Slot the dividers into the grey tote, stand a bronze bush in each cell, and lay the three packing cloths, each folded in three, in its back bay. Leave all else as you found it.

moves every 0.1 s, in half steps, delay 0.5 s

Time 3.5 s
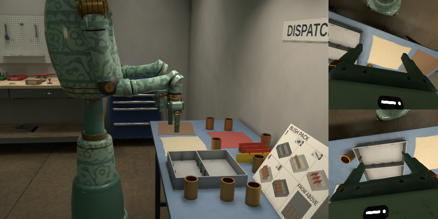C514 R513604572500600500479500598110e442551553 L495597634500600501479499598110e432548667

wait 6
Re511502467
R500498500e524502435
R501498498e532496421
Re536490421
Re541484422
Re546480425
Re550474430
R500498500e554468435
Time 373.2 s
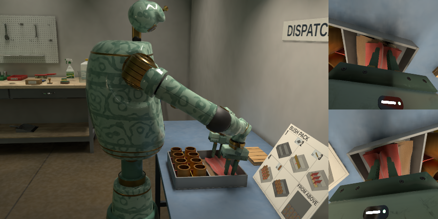C514 R574650548485599499402485490021e547570492 L569650599485599499598515510022e519586641

L498496499499500497500
hold
R499500502
hold
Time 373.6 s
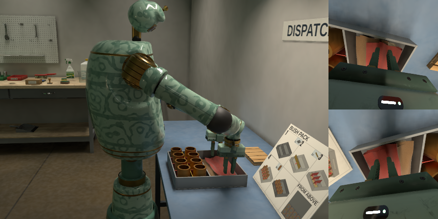C514 R574648549497600500401497490021e547569486 L569648599497600500599503510022e515588646

hold
R503500499 L503502499
R506502501 L505504499
R511504502 L508504498
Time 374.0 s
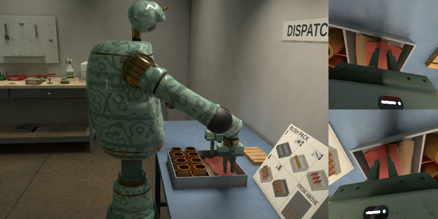C514 R574647548500600500400500490021e546569485 L569647599500600500599500510022e514588647

R513506501 L511506497
R509510501 L508510498
R504514500 L504514500
R502516501 L500516500
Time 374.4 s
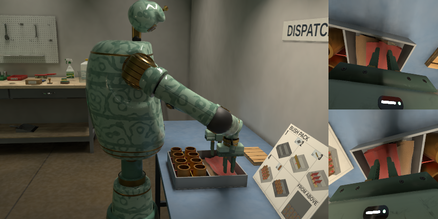C514 R574647548500600500400500490021e547569486 L569648599500600500599500510022e515588646

R500516500 L500516500
R498514499 L498512499
R498510499 L498508499
hold
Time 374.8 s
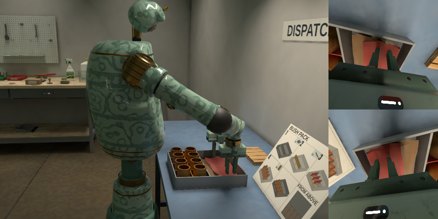C514 R576649549500600500400500490021e546569487 L571649599500600500599500510022e515588645

L500502500
hold
hold
hold
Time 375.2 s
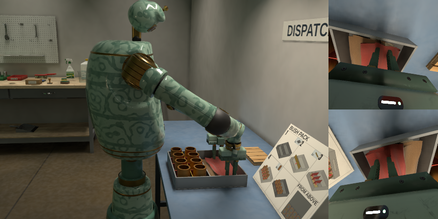C514 R576652549500600500400500490021e546571488 L571652599500600500599500510022e515589643

hold
R500500500
hold
R500502500 L498502499
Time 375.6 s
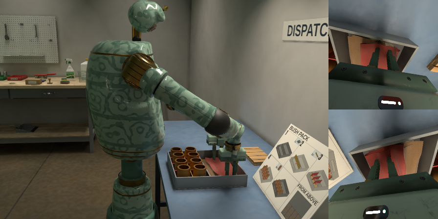C514 R576653549500600500400500490021e546571488 L571653599500600500599500510022e515589643

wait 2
R496500500 L496500500
R491502499 L493502500
R491502499 L491502499
R491500499 L491500499
R491500499 L491500499
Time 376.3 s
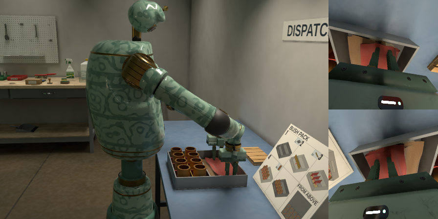C514 R577653549500600500400500490021e545572489 L571653599500600500599500510022e515589643

R491502499 L493500500
L496500500
hold
hold
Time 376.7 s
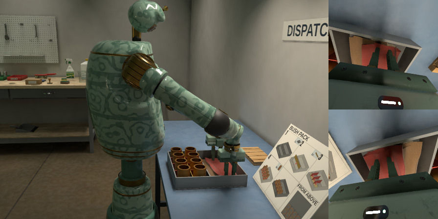C514 R575654549500600501400500490021e545572488 L570654598500600500599500510022e514589644

hold
hold
hold
hold
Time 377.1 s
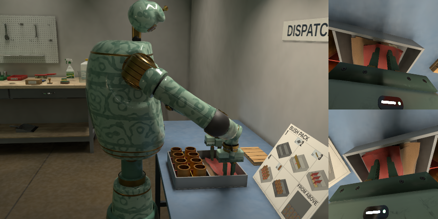C514 R574654549500600500400500490021e545572488 L569654598500600500599500510022e513590644

R498500499 L498500499
R496502500 L496500500
R494502499 L493500500
R493500500 L493500500
R491500499 L491502499
R492500498 L491502499
R492500498 L491500499
R493500500 L491500499
R493502500 L493500500
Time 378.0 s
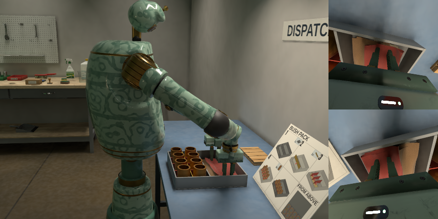C514 R573654549500600501400500490021e545572487 L568654598500600500599500510022e513590644

L496500500
hold
hold
R498498499
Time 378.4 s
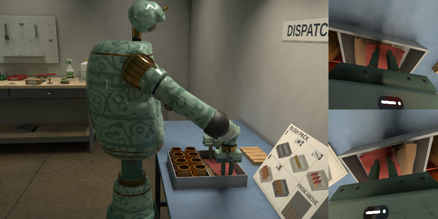C514 R572655548500600501400500490021e544573486 L566654598500600500599500510022e512590645

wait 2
R500496500
R500490500
R500484500
R503482499
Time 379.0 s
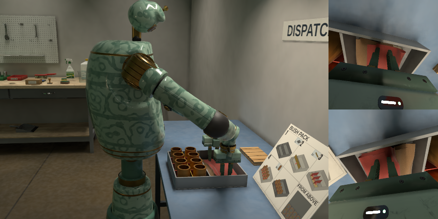C514 R571655548500600501400500490021e544573486 L565655598500600500599500510022e512591645

R509488501
R515494502
R515500502
R513504501
R507510500
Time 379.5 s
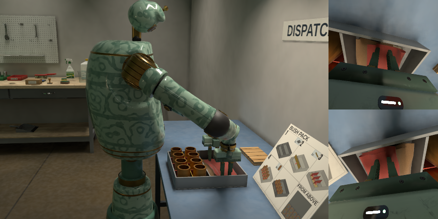C514 R571653548500600500400500490021e545572486 L566655598500600500599500510022e512591645

R502512501
R499512502
R499508502
R500504500
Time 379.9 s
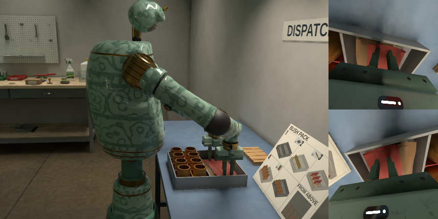C514 R574652549500600500400500490021e545571486 L566655598500600500599500510022e512591645

hold
hold
hold
R498500499
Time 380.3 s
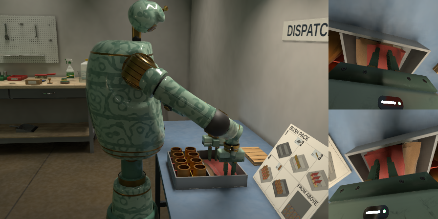C514 R575654549500600500400500490021e545572488 L566655598500600500599500510022e512591645

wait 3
R497500501 L498500499
R494500499 L496500500
R491500499
R491500499 L496500500
R493500500 L496500500
R493500500 L496500500
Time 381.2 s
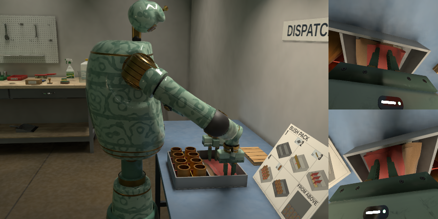C514 R575655549500600500400500490021e545573488 L566655598500600500599500510022e512591645

R491500499 L496500500
R491500499 L496500500
R492500498 L496500500
R494500499
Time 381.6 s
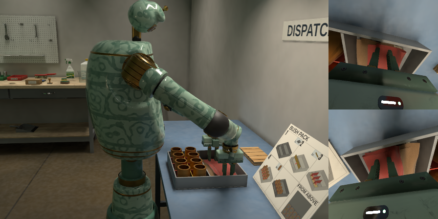C514 R573655549500600500400500490021e544573487 L565655598500600500599500510022e511591646

R496500500 L497500501
hold
hold
hold
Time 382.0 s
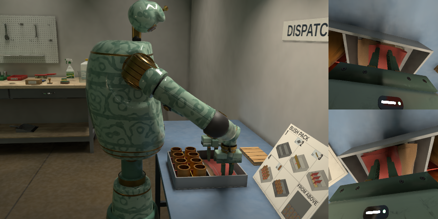C514 R572655548500600500400500490021e544573487 L564655598500600500599500510022e511591646

R500496500 L500496500
R500492500 L500490500
R498486499 L498484499
R498478499500500500503 L498478499500500500503
R500468500 L499470502
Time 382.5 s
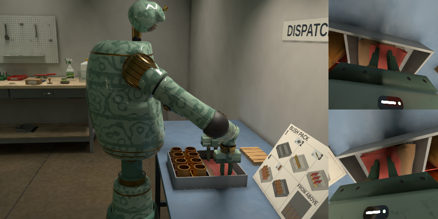C514 R571655548500600500400500490021e544573486 L564655598500600500599500510022e511591646

R500460500500500500504 L500460500500500500504
R499450502 L500450500
R498444499500500500511 L499444502502500501511
R495438492 L496438507
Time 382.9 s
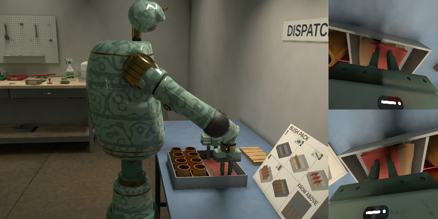C514 R571653548500600500400500490021e544572486 L564652598500600500599500510022e511591647

R491436488499500502516 L492436509500500500516
R488434481 L487434513
R484432476500500500517 L483436520499500502517
R482432472 L482436522
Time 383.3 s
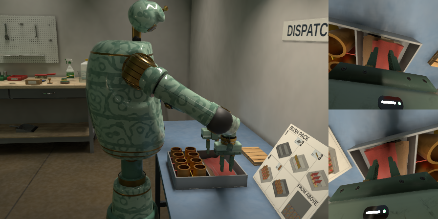C514 R571644548500600501400500490039e546568483 L564643598500600500599500510039e512588649

R481434470499500502517 L483434520501500503517
R481434470 L482434522
R483434471499500502515 L482434522502500501515e509460531
R482438472 L483438520
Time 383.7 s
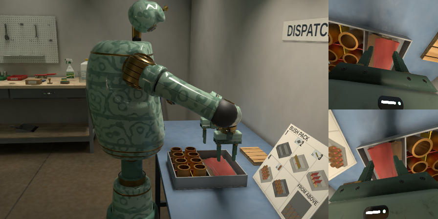C514 R569630545500600500400500490069e548561478 L562630600501600500599499510069e515583654

R482444475499500502505 L484444518499500502505
R488458481 L489458514
R493472489 L492472509
R496486495 L497486505
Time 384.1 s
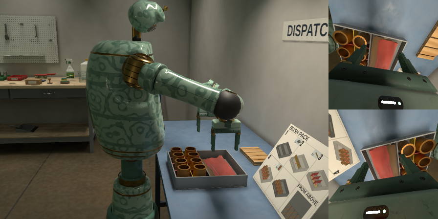C514 R565616539500600501400500490103e548552470 L558616605500600500599500510103e517575662

hold
R498500499
hold
hold
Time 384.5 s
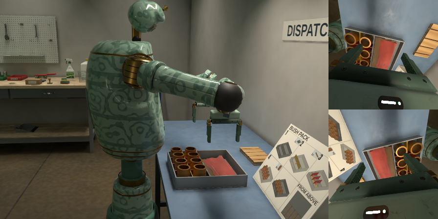C514 R562606534500600500400500490110e547545464 L555605608500600500599500510110e518567668

hold
hold
hold
hold
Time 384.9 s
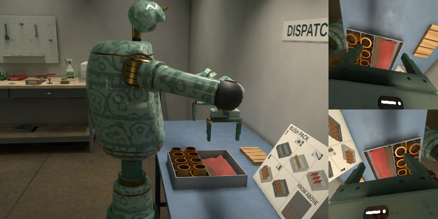C514 R562605534500600500400500490110e547543463 L555604609500600500599500510110e518565669

hold
hold
hold
hold
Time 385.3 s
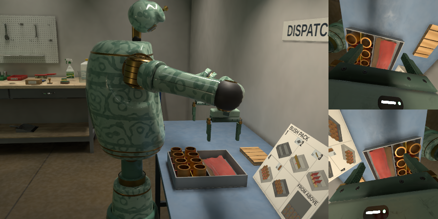C514 R562605534500600500400500490110e547543463 L555604609500600500599500510110e519565669

hold
hold
hold
hold
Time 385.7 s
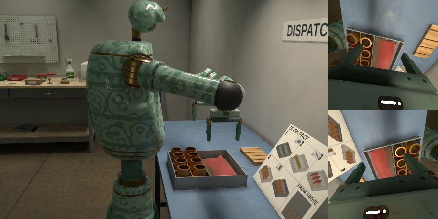C514 R562605534500600500400500490110e547543463 L555604609500600500599500510110e519565669

done
